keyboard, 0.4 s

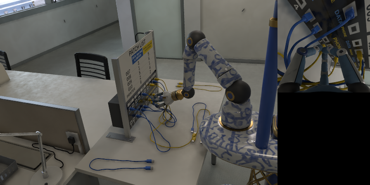R 1 839 1420, -81 41 42, 22 -46 86, 3, tips 0 -12 146, 2 1 141, -11 10 146. Base. Camera 938, -6 47 88, 99 12 0

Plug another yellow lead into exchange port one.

> a5 f2 z10 index -1 -1 -1 middle 1 0 -2
